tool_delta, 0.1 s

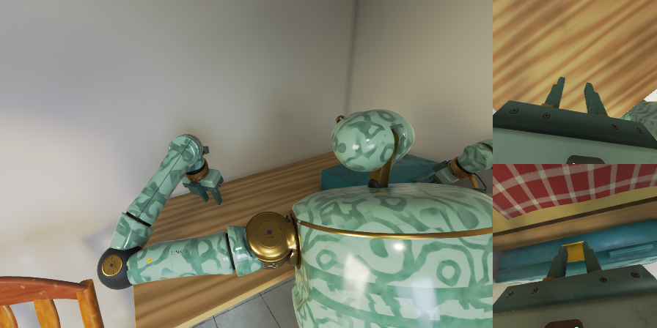R 605 471 746, -26 81 52, -89 1 -46, 29. L -138 391 642, 15 93 35, 92 0 -40, 38. Base. Camera 544, -3 40 92, 100 8 0

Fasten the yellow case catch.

R492513483500510500523 L500500500 B500500500
